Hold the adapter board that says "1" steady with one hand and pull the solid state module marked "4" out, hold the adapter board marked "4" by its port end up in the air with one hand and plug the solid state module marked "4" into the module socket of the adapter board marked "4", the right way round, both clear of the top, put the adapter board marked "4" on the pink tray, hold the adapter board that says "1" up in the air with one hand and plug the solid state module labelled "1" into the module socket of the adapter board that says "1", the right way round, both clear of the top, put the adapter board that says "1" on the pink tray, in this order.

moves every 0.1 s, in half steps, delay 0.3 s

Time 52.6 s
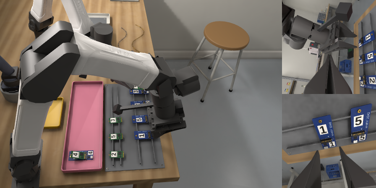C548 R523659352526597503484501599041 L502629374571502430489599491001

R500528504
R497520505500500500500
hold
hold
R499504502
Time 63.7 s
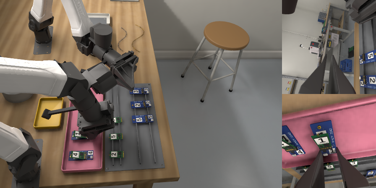C548 R475663349530595504483501599029 L502629374572502431489599491010

hold
R498506499499500502512
hold
hold
hold
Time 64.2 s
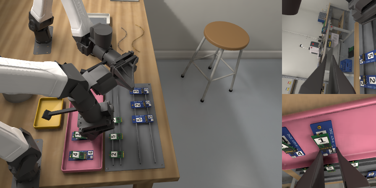C548 R475664349530595504483502599029 L502629374572502431489599491010

R497496501
R497476501
R497452501502500501500
R501432503
R502426504
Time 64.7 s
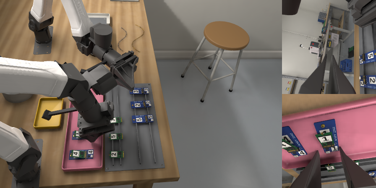C548 R475662349529596502483503599041 L502629374572502431489599491010

R502432504501500498500
R501444503
R500456500503500499500
R502470501
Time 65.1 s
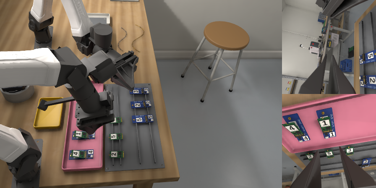C548 R475651349530595503483502599041 L502629374572502431489599491010

hold
hold
R500496500
hold
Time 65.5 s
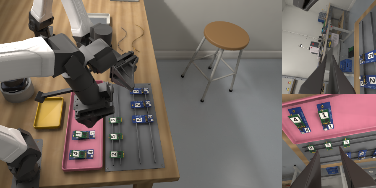C548 R475643349530595504483501599041 L502629374572502431489599491010

hold
hold
hold
hold
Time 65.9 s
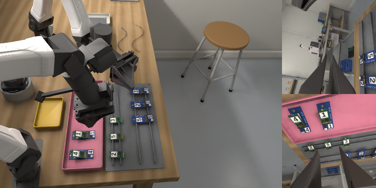C548 R475643349530595504483501599041 L502629374572502431489599491010

hold
hold
hold
hold
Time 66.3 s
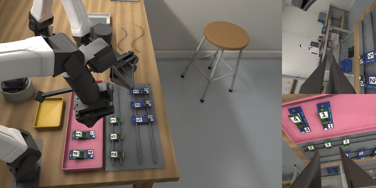C548 R475643349530595504483501599041 L502629374572502431489599491010

done
